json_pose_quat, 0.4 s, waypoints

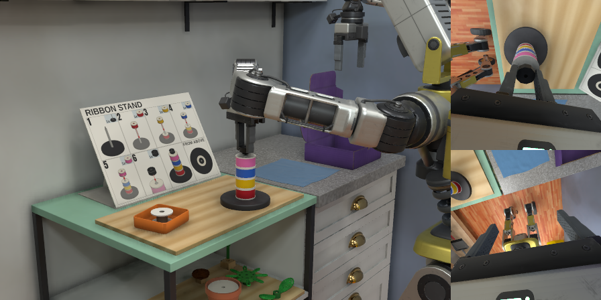R 378 -141 1245, 0 0 -100, 0 -100 0, 110. L 477 207 1041, 0 0 -100, 99 -17 0, 31. Base. Camera -513 1303 1412, 68 -69 -25, -72 -70 0
{"right": {"position": [0.378, -0.141, 1.245], "rotation": [0.000, -1.000, 0.000, 0.000], "gripper": 0.110}, "left": {"position": [0.477, 0.207, 1.041], "rotation": [0.001, -0.763, -0.646, -0.001], "gripper": 0.031}, "base": [0.000, 0.000, 0.000]}

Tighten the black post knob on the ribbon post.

{"left": {"position": [0.477, 0.205, 1.040], "rotation": [0.001, -0.966, -0.257, -0.002], "gripper": 0.020}}
